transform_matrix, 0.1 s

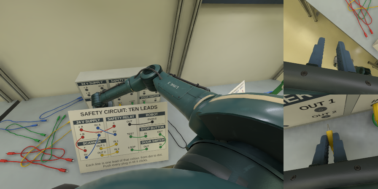R 614 -140 52, 42 -19 -89, -43 -90 -1, 11. L 337 418 374, 44 0 -90, 0 -100 0, 25. Base. Head -37 40. Camera 98 -51 587, 61 -46 -64, -60 -80 0
right matrix: 0.799 -0.427 0.423 0.614 -0.381 -0.904 -0.193 -0.140 0.465 -0.007 -0.885 0.052; gripper: 0.011
left matrix: 0.899 0.000 0.437 0.337 -0.002 -1.000 0.004 0.418 0.437 -0.004 -0.899 0.374; gripper: 0.025
base: 0.000 0.000 0.000
head: -0.639 0.699

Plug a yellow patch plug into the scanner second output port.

right matrix: 0.800 -0.426 0.422 0.614 -0.380 -0.905 -0.193 -0.140 0.464 -0.006 -0.886 0.050; gripper: 0.000
left matrix: 0.900 0.000 0.435 0.337 -0.003 -1.000 0.005 0.418 0.435 -0.006 -0.900 0.374
